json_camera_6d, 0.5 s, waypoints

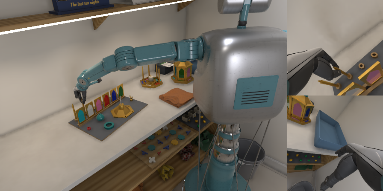R 694 -183 1432, 6 87 50, -8 -49 87, 96, tips 15 -12 123, 21 106 124, 4 106 125. L -371 35 1235, 2 85 53, 79 31 -53, 0, tips 15 -36 124, 17 -56 126, 6 -44 68. Base. Camera 733, -6 -87 -50
{"right": {"position": [0.694, -0.183, 1.432], "rotation": [-0.995, 0.088, -0.041, -0.079, -0.492, 0.867], "gripper": 0.096, "thumb": [0.015, -0.012, 0.123], "index": [0.021, 0.106, 0.124], "middle": [0.004, 0.106, 0.125]}, "left": {"position": [-0.371, 0.035, 1.235], "rotation": [0.615, -0.425, 0.665, 0.788, 0.311, -0.531], "gripper": 0.000, "thumb": [0.015, -0.036, 0.124], "index": [0.017, -0.056, 0.126], "middle": [0.006, -0.044, 0.068]}, "base": [0.000, 0.000, 0.000]}

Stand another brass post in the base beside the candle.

{"right": {"position": [0.694, -0.182, 1.432], "rotation": [-0.995, 0.088, -0.041, -0.079, -0.491, 0.867], "gripper": 0.096, "thumb": [0.015, -0.012, 0.123], "index": [0.021, 0.106, 0.124], "middle": [0.004, 0.106, 0.125]}, "left": {"position": [-0.371, 0.022, 1.228], "rotation": [0.623, -0.421, 0.659, 0.782, 0.311, -0.541], "gripper": 0.000, "thumb": [0.016, -0.046, 0.121], "index": [0.017, -0.046, 0.121], "middle": [0.006, -0.044, 0.064]}, "base": [0.000, 0.000, 0.000]}
